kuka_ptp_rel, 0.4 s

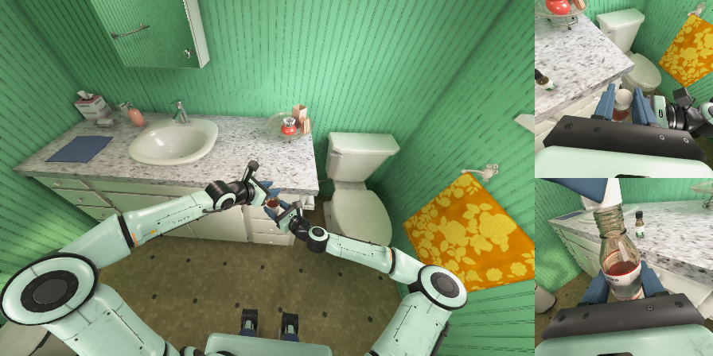R joints 49 61 79 126 20 -28 80, 430 19 52, 68 68 -26, 71 -71 1, 52. L joints 52 19 82 112 139 -16 -3, 429 21 168, 59 -59 -54, -71 -71 0, 31. Torso joints 263. Camera 34 7 672, 66 6 -75, 8 -100 0

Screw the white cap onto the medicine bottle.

R: GRIP(41.9)
L: PTP_REL {A1 -0.85, A2 -0.03, A3 -1.13, A4 0.26, A5 -0.39, A6 0.61, A7 0.35}
L: GRIP(21.7)
